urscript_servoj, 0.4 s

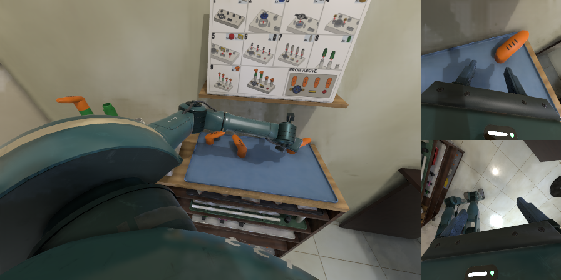R joints 89 92 -67 132 -75 106 -138, 282 -361 257, 0 0 -100, 0 -100 0, 110. L joints 70 37 -84 85 -148 63 71, 649 215 82, 68 12 -72, 17 -99 -1, 62. Torso joints 413. Base. Head 49 41. Camera 84 64 529, 49 57 -66, 76 -65 0
servoj([1.5522, 1.6072, -1.1647, 2.3049, -1.3033, 1.8546, -2.4047]) # right
rq_move(0) # right
servoj([1.2133, 0.6371, -1.4719, 1.4760, -2.5778, 1.0931, 1.2407]) # left
rq_move(112) # left
set_torso([0.413])
set_base([0.000, 0.000, 0.0000])
set_head([0.8622, 0.7203])

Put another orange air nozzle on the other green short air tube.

servoj([1.5505, 1.6086, -1.1665, 2.3061, -1.3050, 1.8517, -2.4054]) # right
servoj([1.2493, 0.5486, -1.4976, 1.2380, -2.4624, 0.8323, 0.9945]) # left
set_torso([0.414])
set_head([0.8601, 0.7199])
